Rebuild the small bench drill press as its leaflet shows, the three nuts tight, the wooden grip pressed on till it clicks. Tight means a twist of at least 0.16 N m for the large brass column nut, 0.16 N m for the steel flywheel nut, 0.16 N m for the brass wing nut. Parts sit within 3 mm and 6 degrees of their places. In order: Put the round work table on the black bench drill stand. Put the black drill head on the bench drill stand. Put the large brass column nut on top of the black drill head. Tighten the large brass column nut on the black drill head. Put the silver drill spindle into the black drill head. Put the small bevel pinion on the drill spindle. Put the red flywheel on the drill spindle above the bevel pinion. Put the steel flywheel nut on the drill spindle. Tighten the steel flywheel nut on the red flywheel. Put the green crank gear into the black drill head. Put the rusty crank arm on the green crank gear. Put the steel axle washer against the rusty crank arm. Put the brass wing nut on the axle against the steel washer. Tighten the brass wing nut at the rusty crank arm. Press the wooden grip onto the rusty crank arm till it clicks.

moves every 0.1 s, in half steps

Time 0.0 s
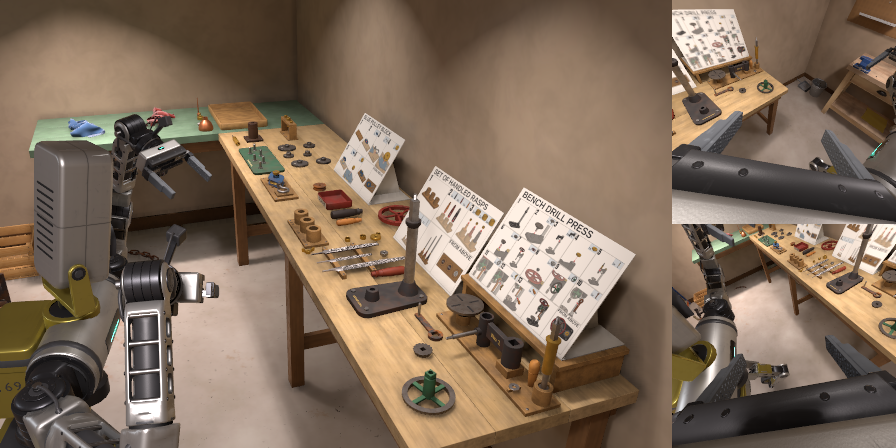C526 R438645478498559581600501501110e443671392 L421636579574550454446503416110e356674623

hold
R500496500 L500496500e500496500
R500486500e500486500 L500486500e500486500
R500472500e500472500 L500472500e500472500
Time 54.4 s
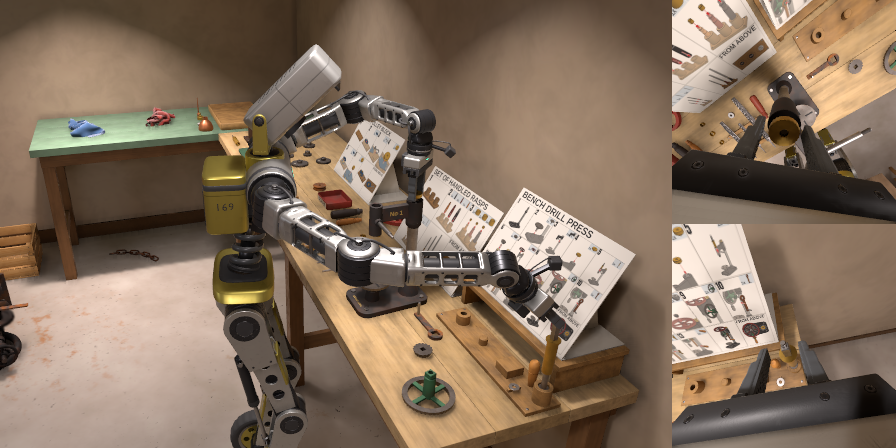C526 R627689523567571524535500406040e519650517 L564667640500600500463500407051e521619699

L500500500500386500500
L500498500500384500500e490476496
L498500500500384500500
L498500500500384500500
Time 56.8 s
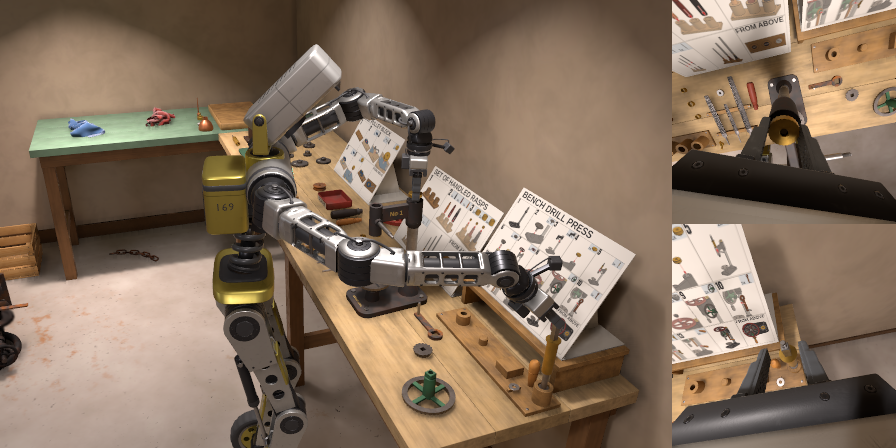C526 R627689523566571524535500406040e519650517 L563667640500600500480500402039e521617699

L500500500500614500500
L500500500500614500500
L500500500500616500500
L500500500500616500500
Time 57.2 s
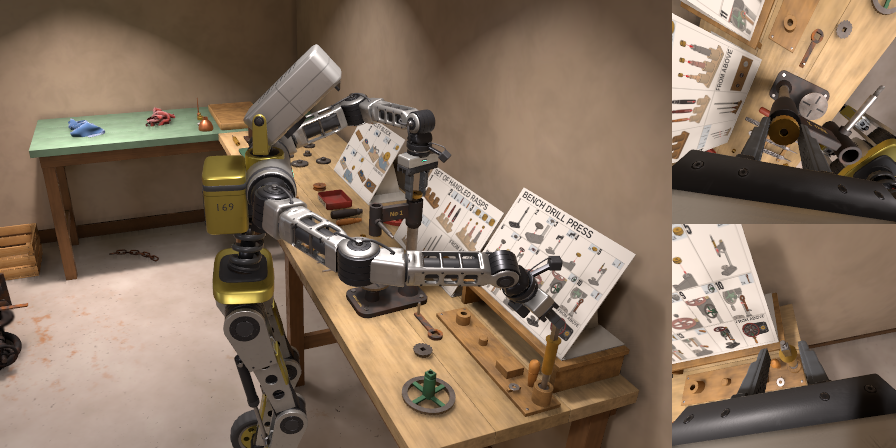C526 R627689523567571524535500406040e519650517 L563667640500600500412500452039e522621700

L500500500500614500500
L502500500500614500500
L502500500500614500500e502510502
L502500500500614500500
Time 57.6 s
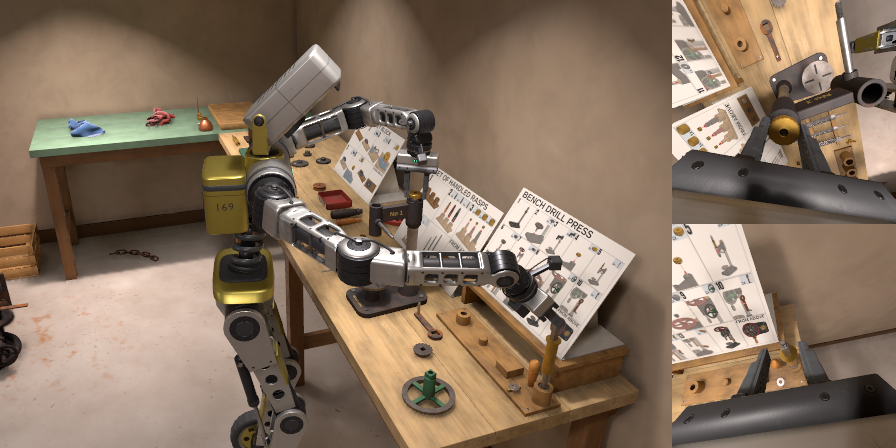C526 R627688523567571524535500406040e519650517 L563668640500600500407500536039e523624700

L502500500500614500500
L502500500500614500500
L502500500500616500500
L502500500500616500500
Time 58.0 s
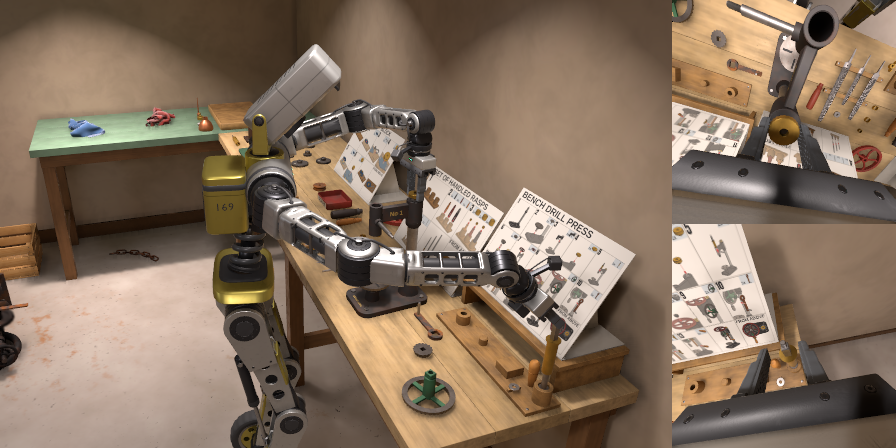C526 R627688523567571524535500406040e519650517 L563668640500600500467500594039e524627700

L502500500500614500500
L502500500500614500500
L502500500500614500500
L502500500500606500500e500502500
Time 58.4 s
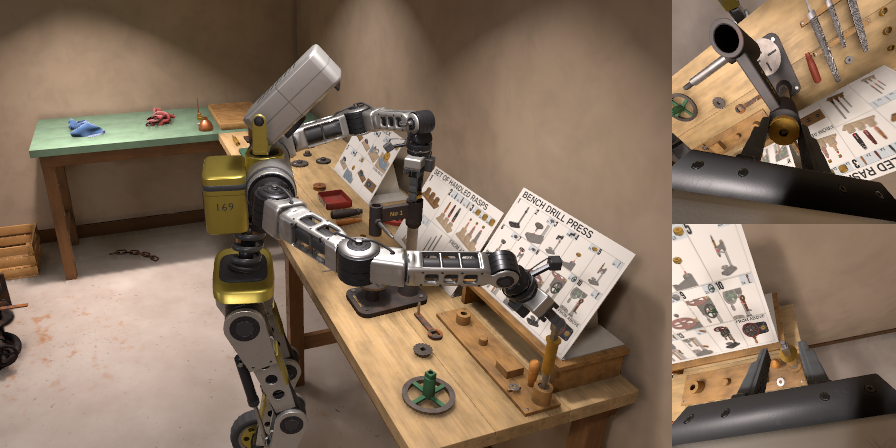C526 R627688523567571524535500406040e519650517 L563668640500600500550500587039e525629700

L502500500500566500500
L502500500500524500500
hold
hold
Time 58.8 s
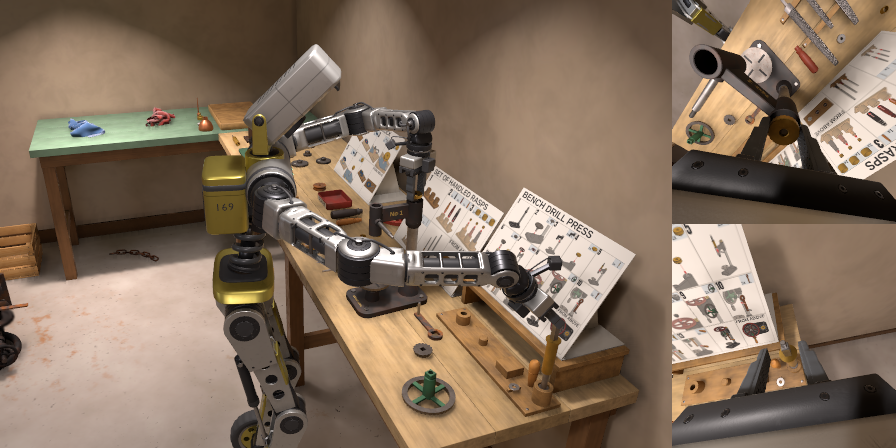C526 R627688523567571524535500406040e519650517 L563668640500600500566500575039e525629700

L502500500500500500514
L502500500500500500512
hold
hold
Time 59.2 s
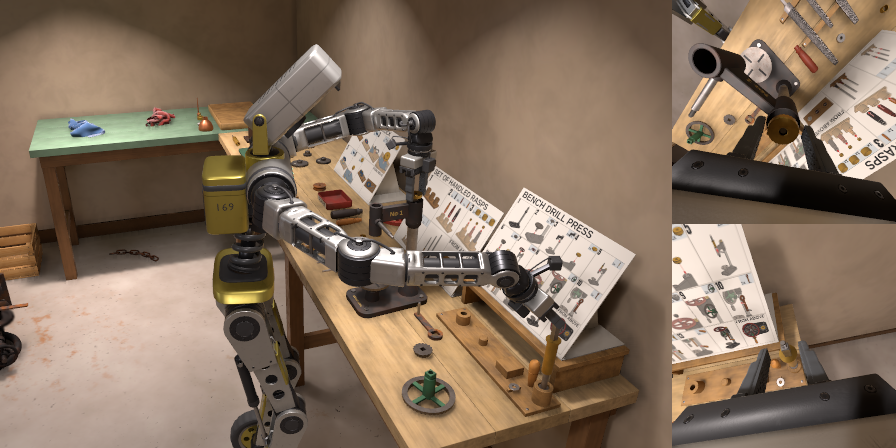C526 R627689523567571524535500406040e519650517 L564668641500600500566500575051e525629700

L498500500500490500500
L500500500500450500500
L500500500500408500500
L500500500500390500500
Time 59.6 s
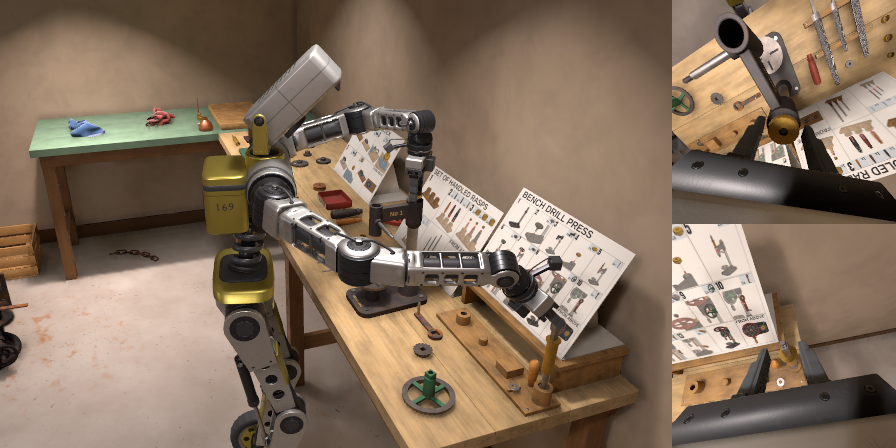C526 R627689523567571524535500406040e519650517 L563668641500600500525500597051e524628700

L500500500498386500500
L500500500498384500500
L500500500500384500500
L500500500500386500500e496484500
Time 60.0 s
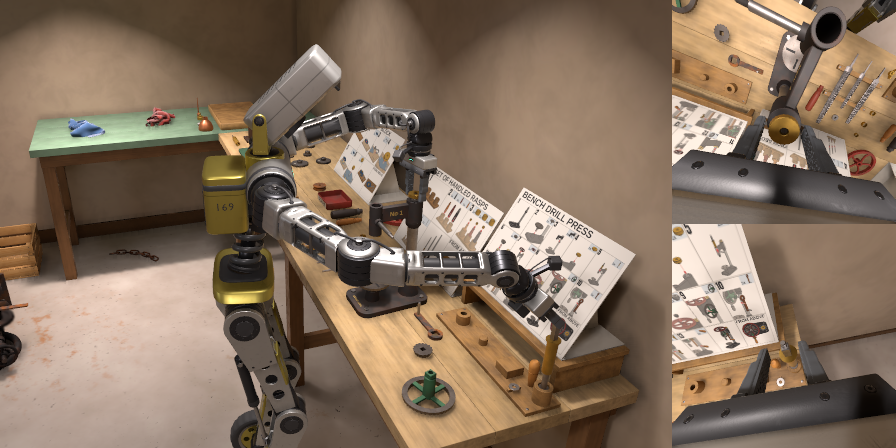C526 R627689523567571524535500406040e519650517 L563668641500600500442501581051e524627700

L500500500500386500500
L500500500500384500500
L500500500498384500500
L500500500498386500500
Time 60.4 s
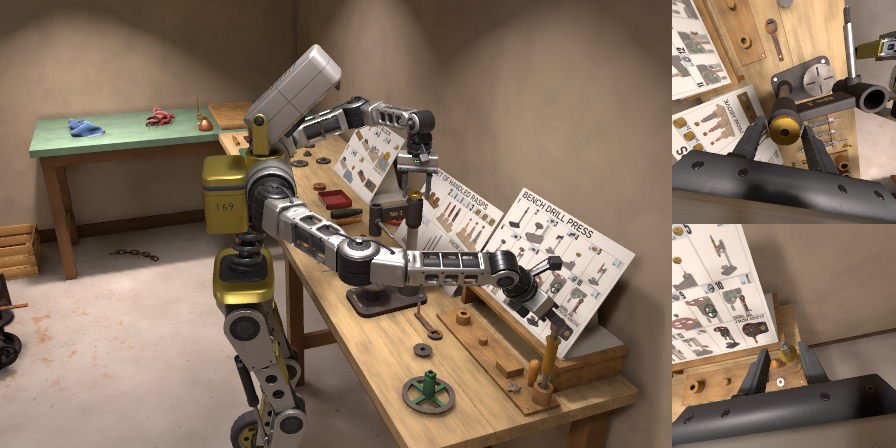C526 R627689523567571524535500406040e519650517 L563668641501600499400501508051e523624700

L500500500500386502500
L500500500500384502500e494480496
L500500500500384500500
L498498500500386500500
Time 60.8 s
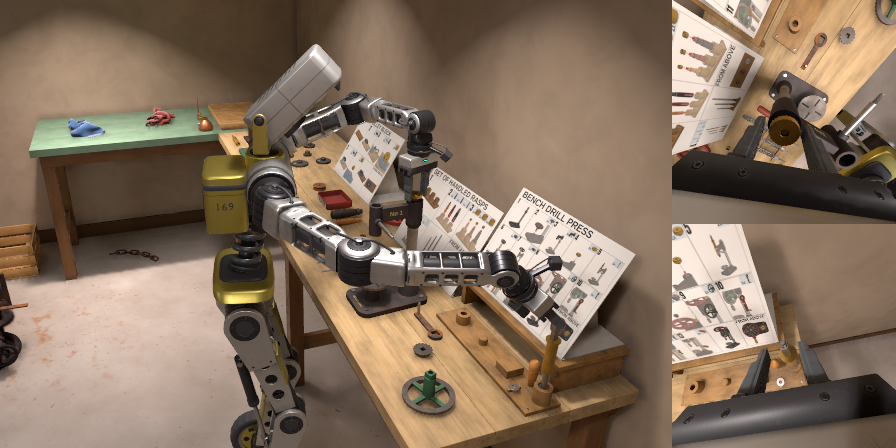C526 R627689523567571524535500406040e519650517 L563668641500600500430500429051e522620700

L500500500500386500500
L500500500500384500500
L500500500500384500500
L500500500500386500500
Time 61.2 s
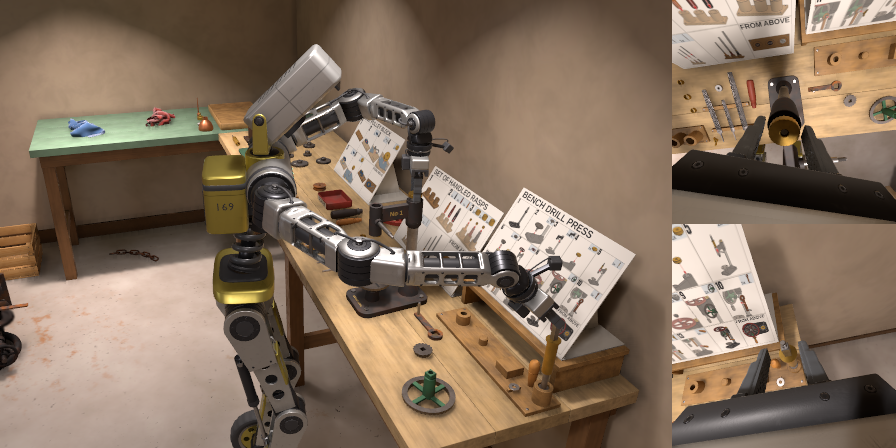C526 R627689523567571524535500406040e519650517 L563668641501600500509500400051e521617699

L500500500500386500500e490478494
L500500500500386500500
L500498500500384500500
L500500500500384502500
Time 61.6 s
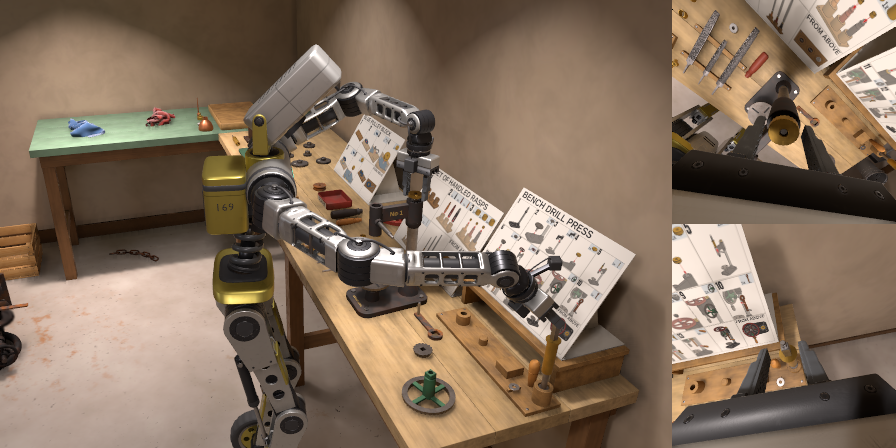C526 R627689523567571524535500406040e519650517 L563668641500600500582500443051e519612698

L500500500498394502500
L500500500500434500500
L500500500500476500500
hold
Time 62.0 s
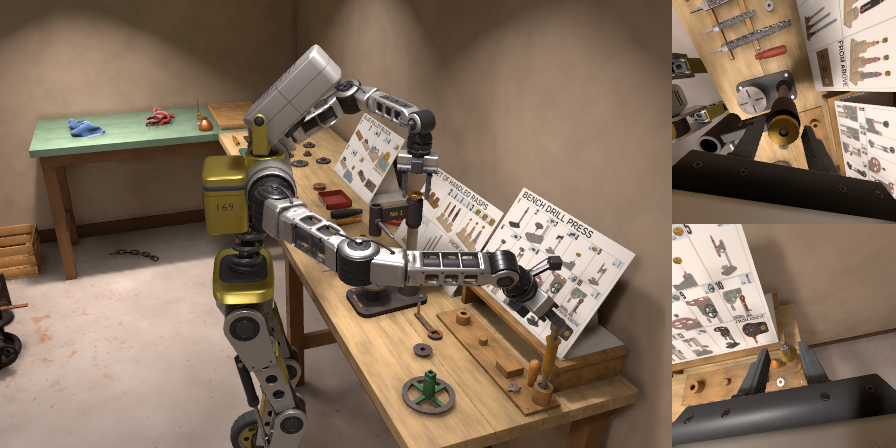C526 R627689523567571524535500406040e519650517 L563668640500600499598500481051e518610697

hold
L500500500500502500460
L500500500500500500460
L500500500500500500460
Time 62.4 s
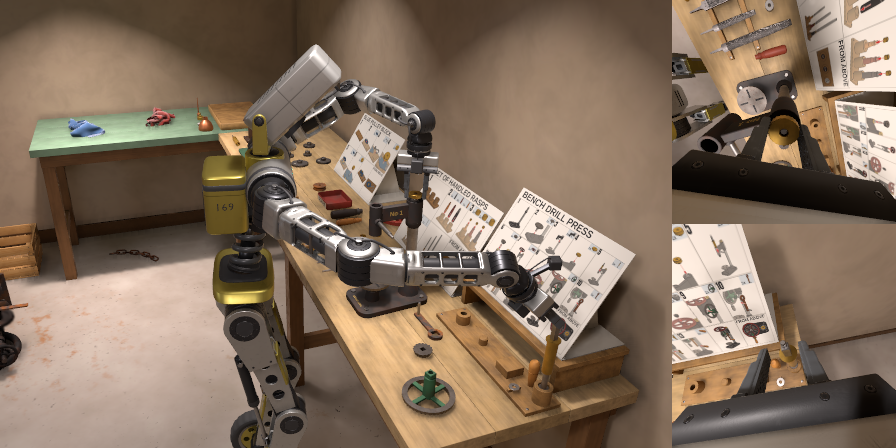C526 R627688523567571524535500406040e519650517 L563668640500600499598500480038e518610697

L502500500500500500490
L502500500500508498490
L502500500500548498490
L502500500500592500500
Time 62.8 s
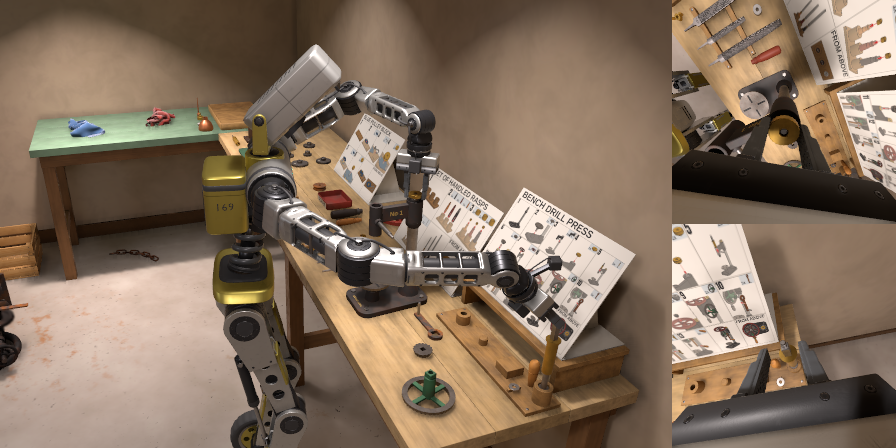C526 R627688523567571524535500406040e519650517 L563668640500600499590500457038e518611697

L502500500500612498500
L502500500500614498500
L502500500500614498500
L502500500500616498500e504512506
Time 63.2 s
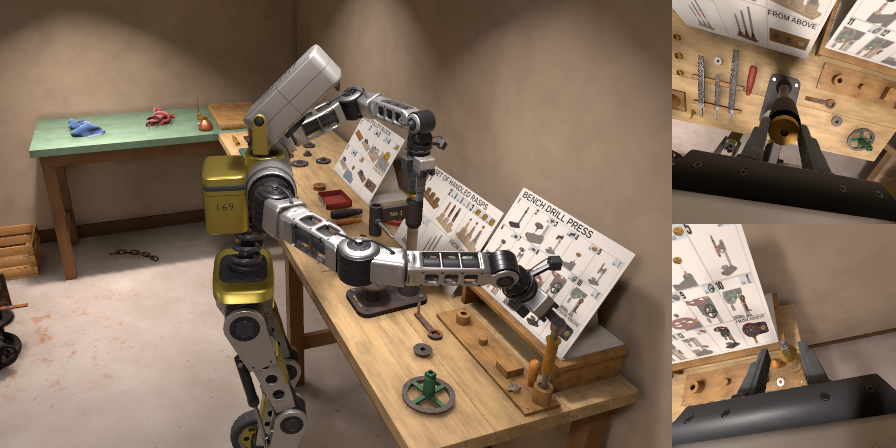C526 R627688523567571524535500406040e519650517 L563668640500600500525500403038e520616699

L502500500500616498500
L502500500500616498500
L502500500500616500500
L502500500500614500500
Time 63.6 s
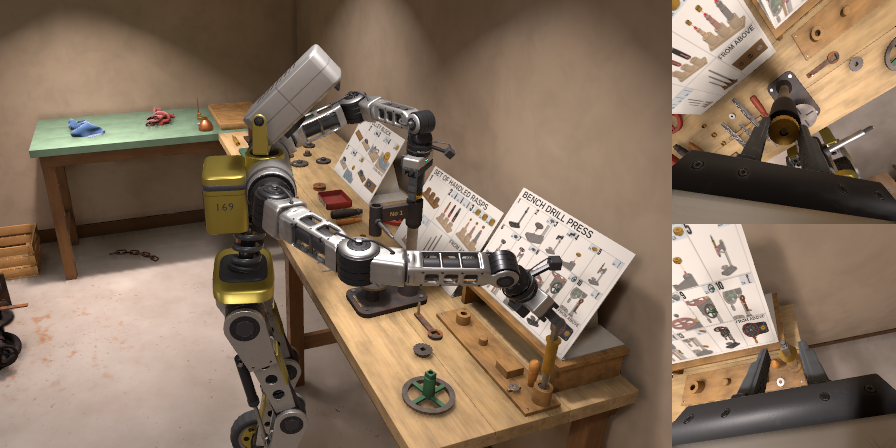C526 R627688523567571524535500406040e519650517 L563668640500600500442500419038e522619699

L502500500498614498500
L502500500498616500500
L502500500500616500500
L502500500500616500500
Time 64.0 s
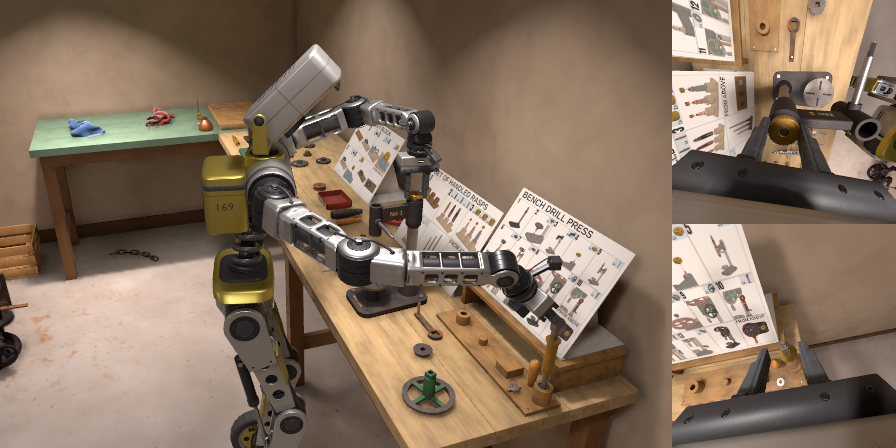C526 R627688523567571524535500406040e519650517 L563668640500600500400500492038e523623700

L502500500500616500500
L502500500500614500500e500506502
L502500500500614500500
L502500500500616498500
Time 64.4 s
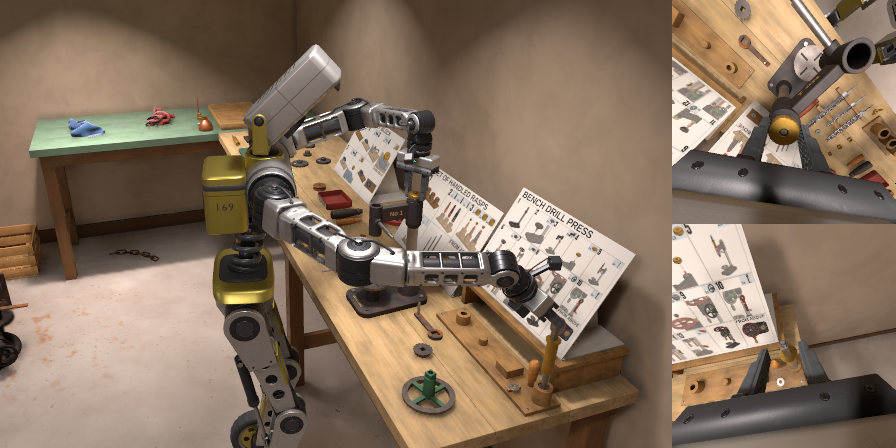C526 R627689523567571524535500406040e519650517 L563668640500600500430500571038e523625700

L502500500500616498500
L502500500500614500500
L502500500500614500500
L502500500500616498500
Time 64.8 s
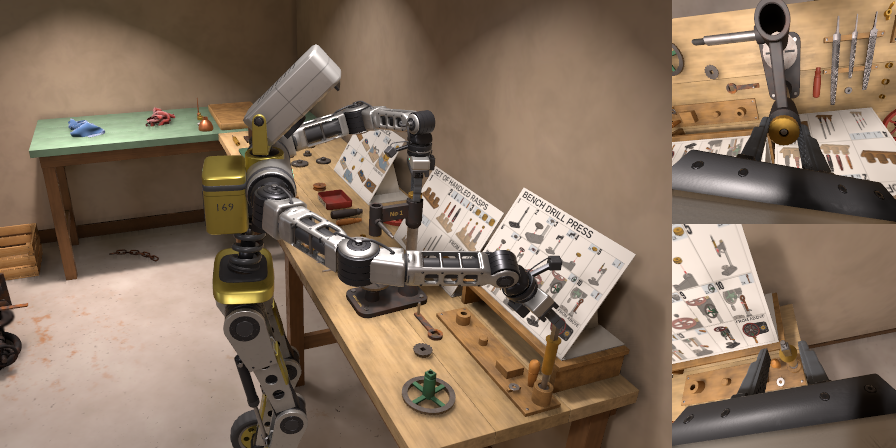C526 R627688523567571524535500406040e519650517 L563668640500600500509500600038e524628700

L502500500500616498500
L502500500500608500500
L502500500500568500500
hold
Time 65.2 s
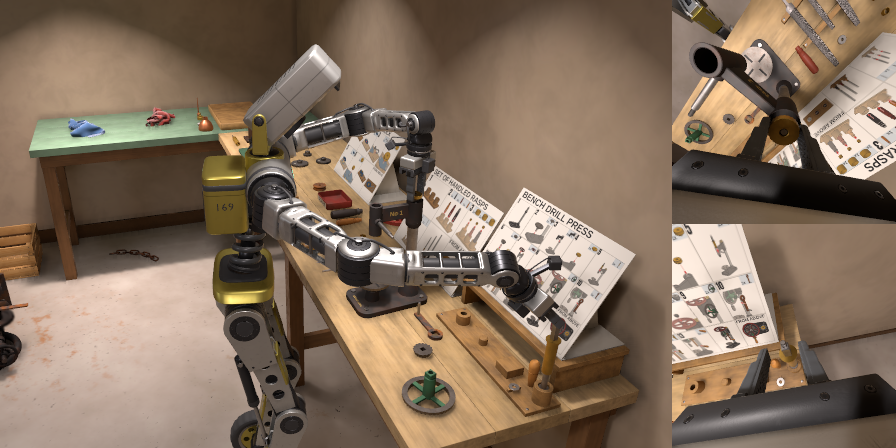C526 R627688523567571524535500406040e519650517 L563668640500600500566500575038e525630700

hold
hold
L502500500500500500514
L502500500500500500513
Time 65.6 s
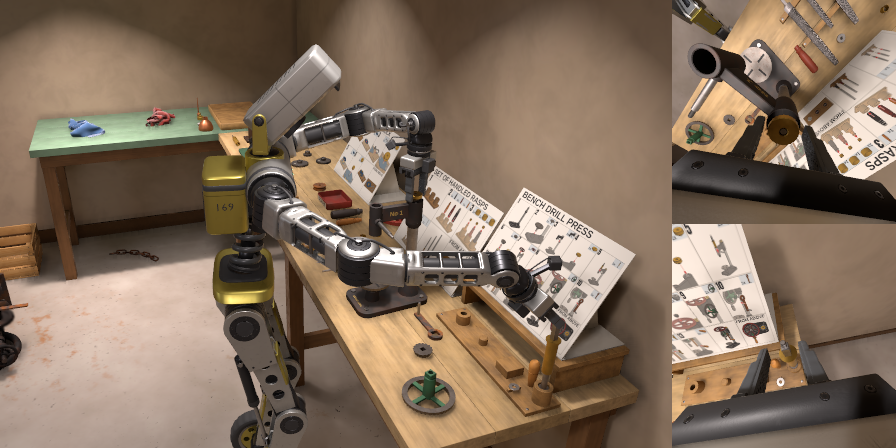C526 R627689523567571524535500406040e519650517 L564668641500600500566500575052e525630700

hold
hold
L498500500500474500500
L498500500500428500500
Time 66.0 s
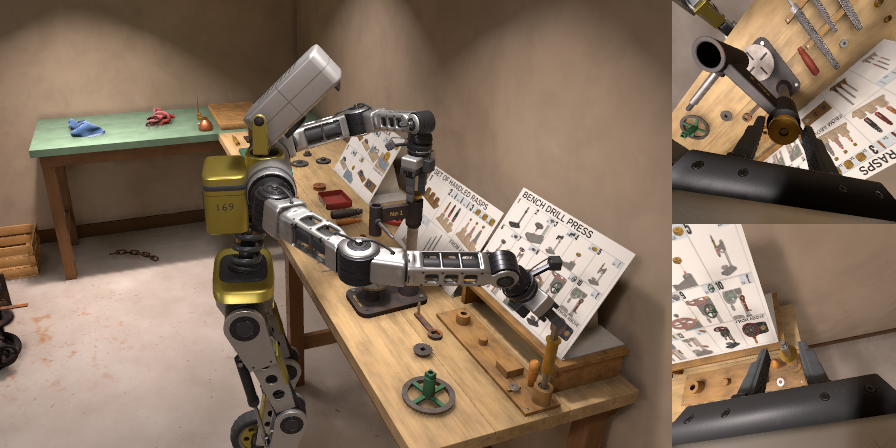C526 R627689523567571524535500406040e519650517 L563668641500600500554500584051e525630700

L500500500500396500500
L500500500500388500500e496484500
L500500500498388500500
L500498500498386500500
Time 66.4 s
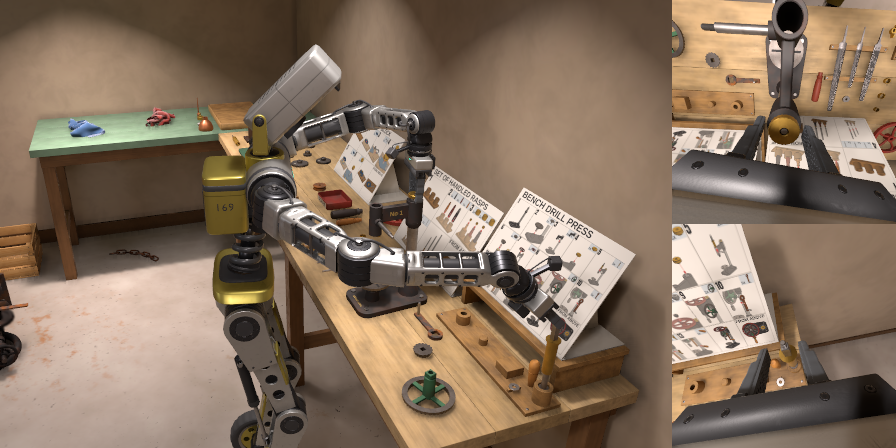C526 R627689523566571524535500406040e519650517 L563668641500600499473501596051e524627700

L500500500500386500500
L500500500500386500500
L500500500500386500500
L500500500500386500500
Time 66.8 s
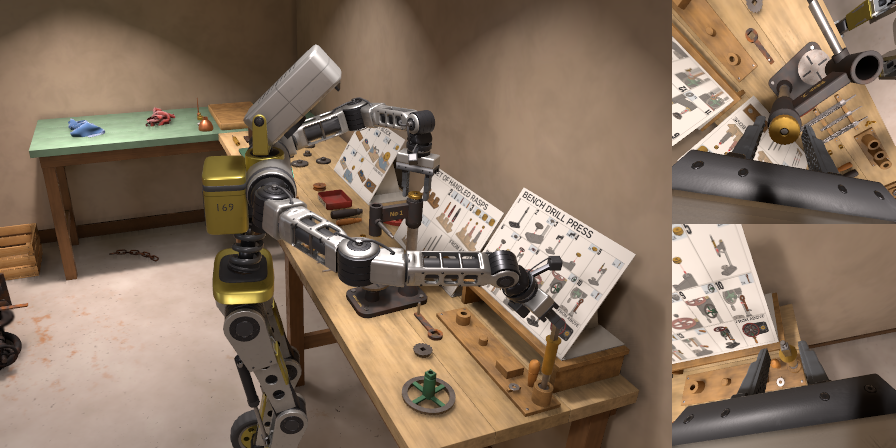C526 R627689523567571524535500406040e519650517 L563668641501600500409501542051e523625700

L500500500500388500500
L500500500498388500500e494480500
L500500500498386500500
L500500500500386500500
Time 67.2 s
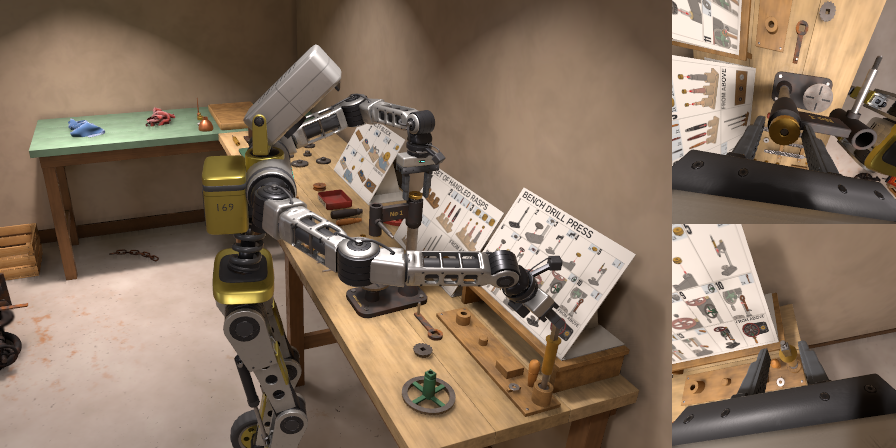C526 R627688523567571524535500406040e519650517 L563668641501600499409500459051e522621700

L500500500500386502500
L500500500500386500500
L500500500500386500500
L500500500500388500500
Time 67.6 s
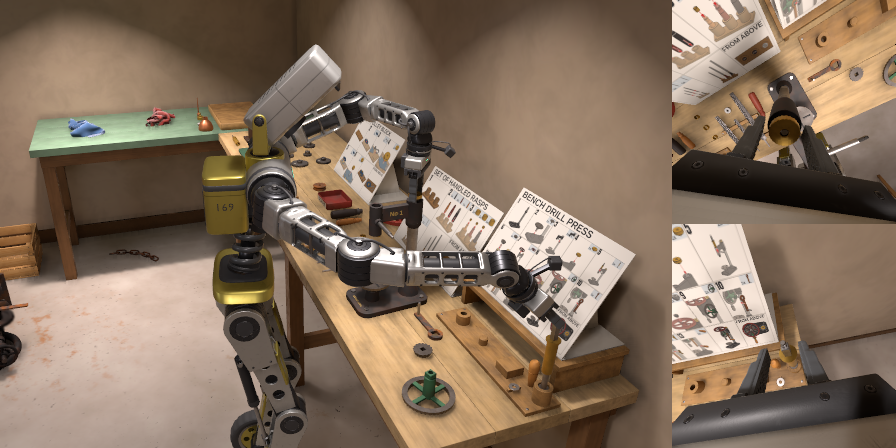C526 R627689523567571524535500406040e519650517 L563668641500600500472500404051e521619699

L500500500500388500500
L500500500500386500500
L498500498498386500500
L500500500500386500500e490476494
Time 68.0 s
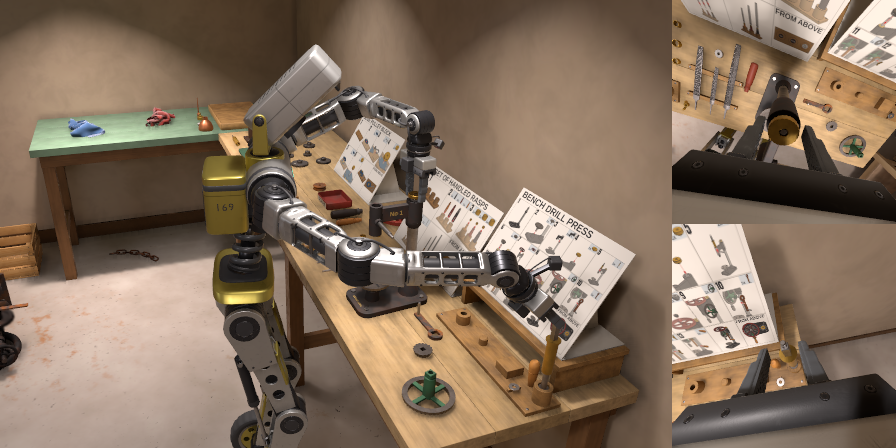C526 R627689523567571524535500406040e519650517 L563668640501600499555499416051e520615699

L500498502500386502500
L500498500500388500500
L500500500500412500500
L500500500500458500500
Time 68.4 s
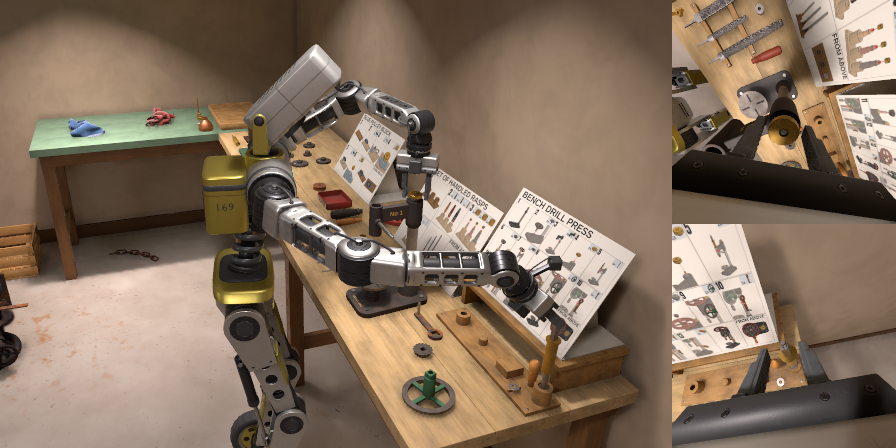C526 R627689523567571524535500406040e519650517 L563668641500600500596499472051e518611697

hold
L500500500500500500500
hold
L500500500500500500460
L500500500500500500460
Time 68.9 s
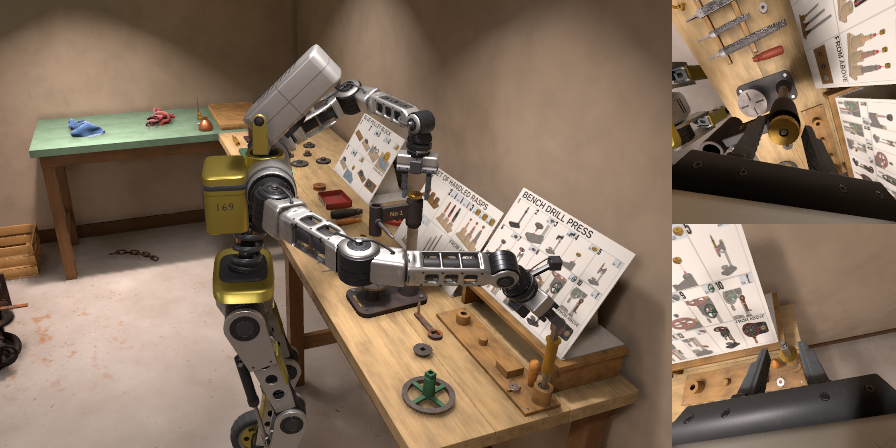C526 R627689523567571524535500406040e519650517 L563668641500600500596499474039e518611697

L500500500500500500460
L500500500500500500490
L500500500500526500490
L500500500500572500490
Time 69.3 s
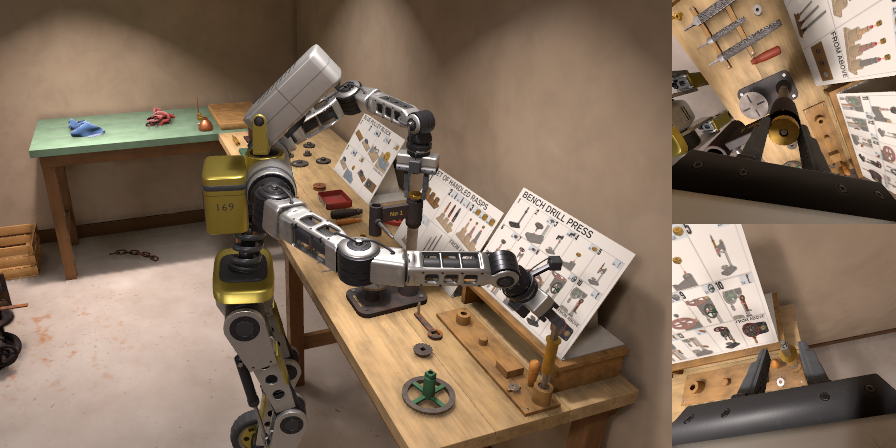C526 R627689523567571524535500406040e519650517 L563668641500600500591499459038e518611697

L500500500500604500500
L500500500500612500500
L500500500500612500500
L500500500500614500500
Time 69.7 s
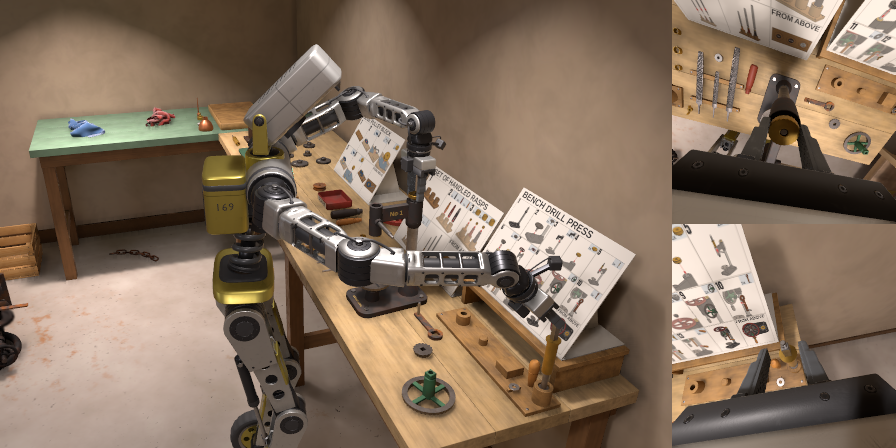C526 R627689523566571524535500406040e519650517 L563668640500600500530500405038e520616699

L500500500500614500500
L500500500500614500500
L500500500500614500500e504510502
L500500500500614500500
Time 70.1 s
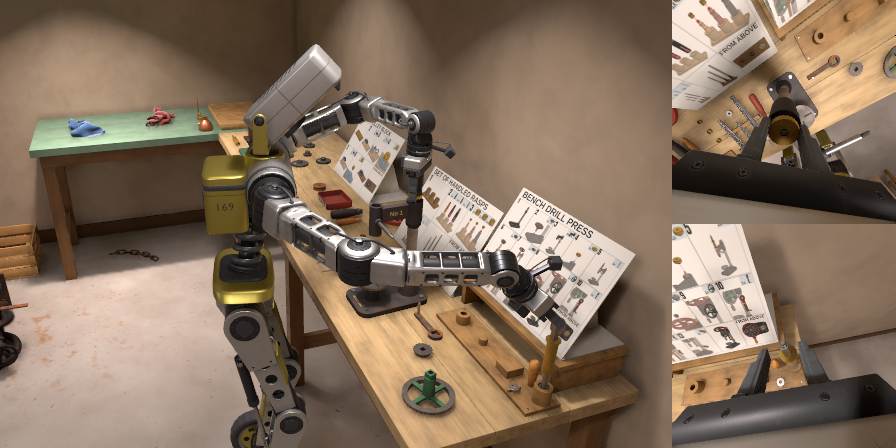C526 R627688523567571524535500406040e519650517 L563668640500600500447500415038e522619699

L500500500500614498500
L500500500500614498500
L500500500500614500500
L500500500500614500500
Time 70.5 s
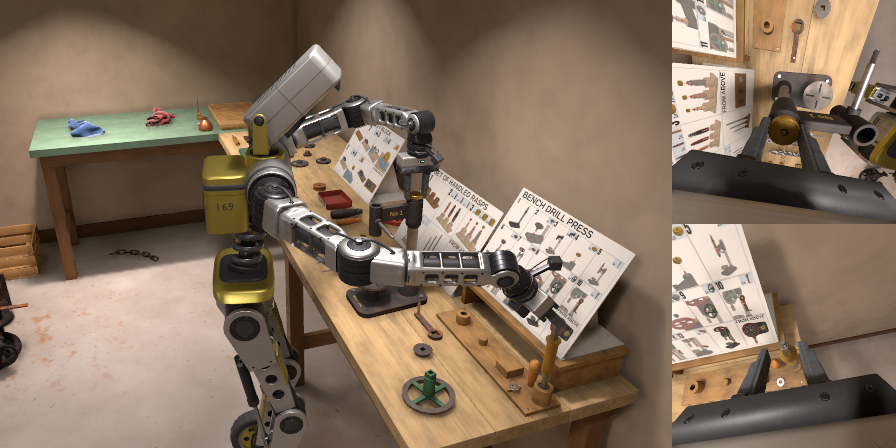C526 R627689523567571524535500406040e519650517 L563668640500600499401500485038e523623700

L500500500500612500500
L502500502500612498500
L502500500500614498500
L502500500500614498500
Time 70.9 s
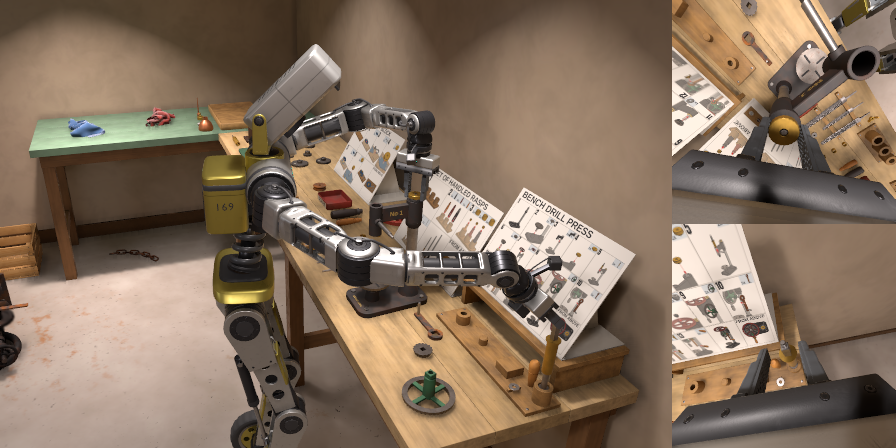C526 R627689523567571524535500406040e519650517 L563668640500600500424500565038e524626700

L502500500500614498500
L502500500500614498500
L502500500500614498500e502504498
L502500500500614498500
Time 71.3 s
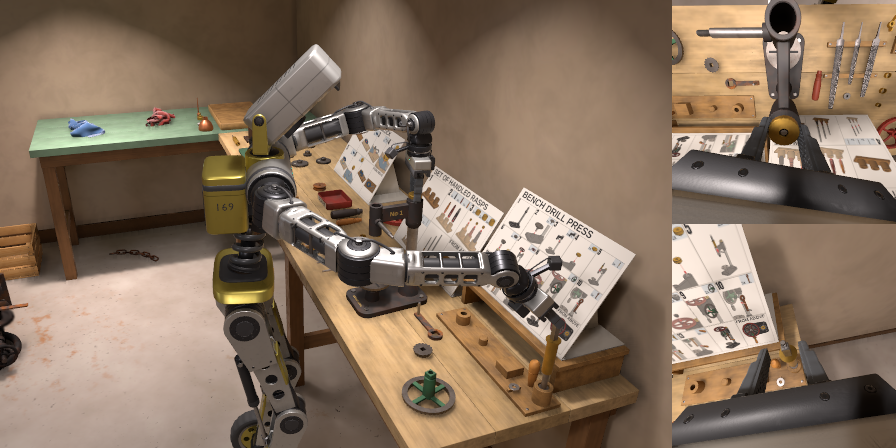C526 R627689523567571524535500406040e519650517 L563668640500600500500500600038e524628700

L502500500500614500500
L502500500500614500500
L502500500500588500500
L502500500500542500500
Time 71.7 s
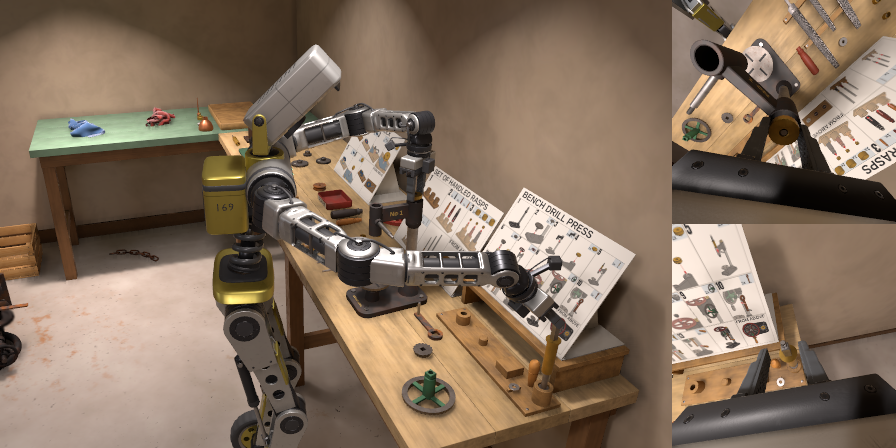C526 R627688523567571524535500406040e519650517 L563668641500600500565500576038e525630700

hold
hold
L502500500498500500514
L502500500498500500513
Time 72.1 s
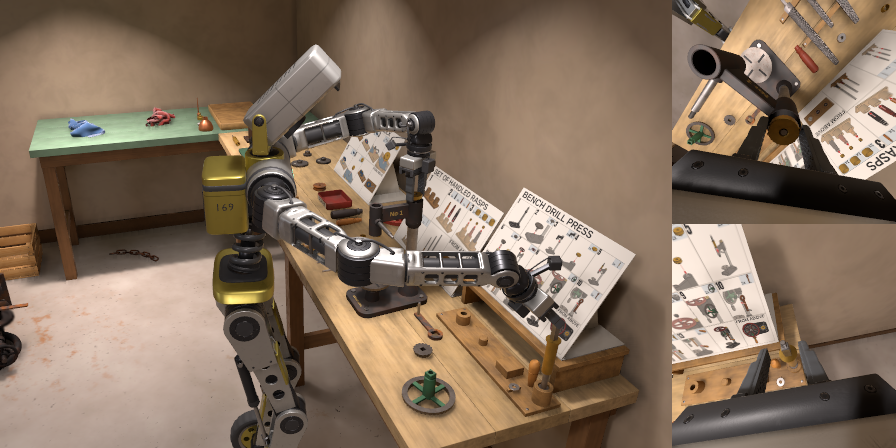C526 R627688523567571524535500406040e519650517 L563668641500600499567500574052e525630700

L502500500500498500500
hold
L498500500500492500500
L498500500500454500500
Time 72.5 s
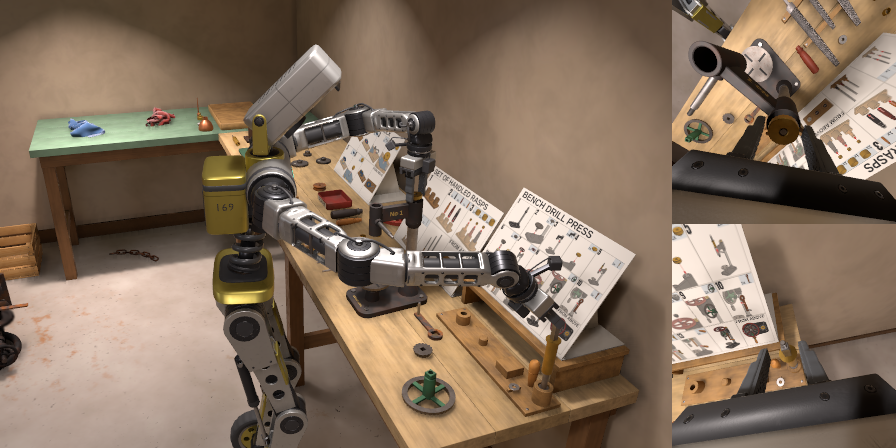C526 R627689523567571524535500406040e519650517 L563668641500600499561500579051e525630700

L500500500500412500500
L500500500500394500500
L500500500500390500500
L500500500500390500500e496484500
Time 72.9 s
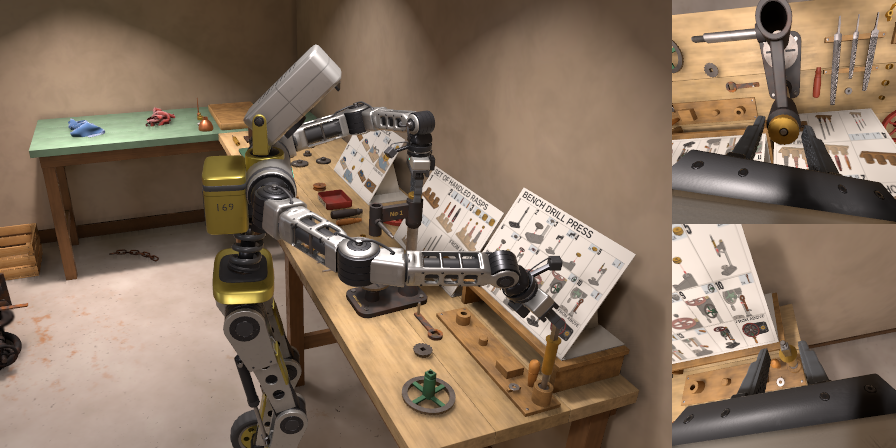C526 R627689523567571524535500406040e519650517 L563668641500600500486500599051e524628700

L500500500498390500500
L500500500498388500500
L500500500500390502500
L500500500500390502500
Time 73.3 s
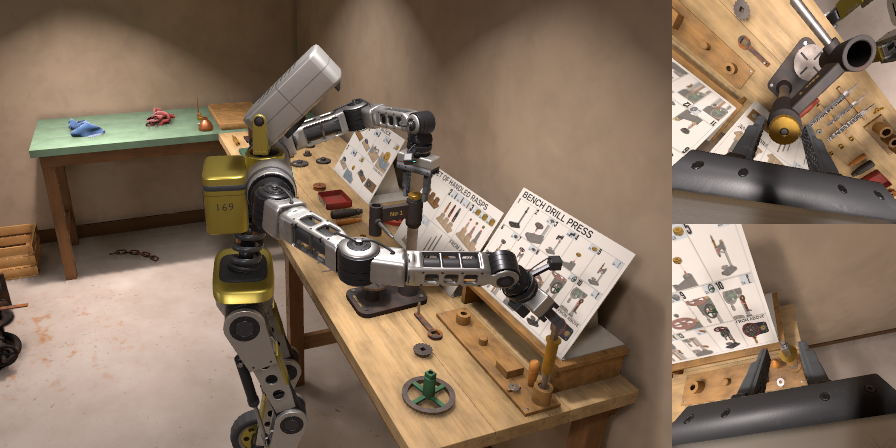C526 R627689523567571524535500406040e519650517 L563668641500600500417500556051e524626700

L500500500500390500500
L500500500500390500500
L500500500500390500500
L500500500500390500500e494482500
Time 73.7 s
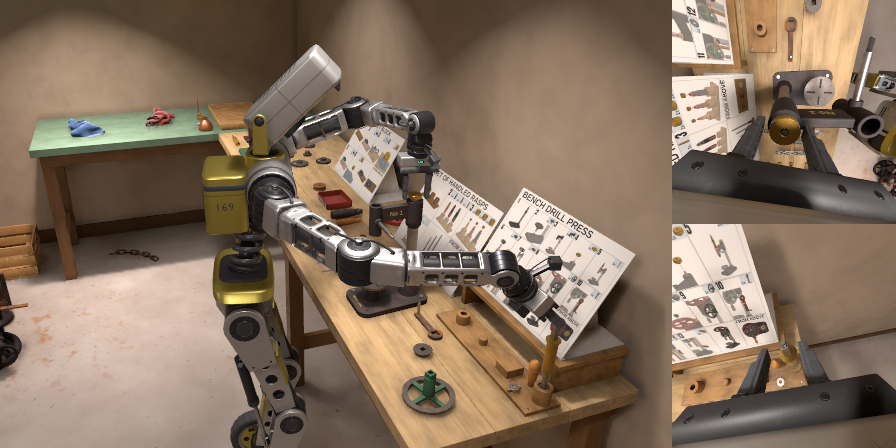C526 R627689523566571524535500406040e519650517 L563668640500600500403500476051e523624700

L500500500500390500500
L500500500500388500500
L500500500500388500500
L500500500500390500500
